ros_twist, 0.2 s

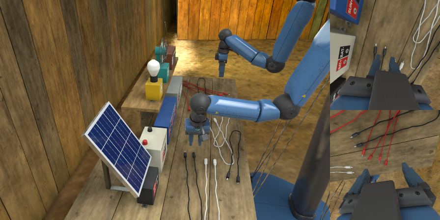R 403 -400 154, 0 0 -100, 0 -100 0, 94. L 515 242 91, 4 -23 -97, -99 -17 0, 28. Base. Camera 491 1118 769, 15 -84 -51, -99 -17 -1

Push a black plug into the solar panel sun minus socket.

right_twist: {linear: {x: 0.000, y: 0.000, z: 0.000}, angular: {x: 0.00, y: 0.00, z: 0.00}}
right_gripper: {position: 0.094}
left_twist: {linear: {x: 0.002, y: -0.010, z: -0.137}, angular: {x: 0.00, y: 0.00, z: 0.00}}
left_gripper: {position: 0.028}
cmd_vel: {linear: {x: 0.000, y: 0.000}, angular: {z: 0.00}}
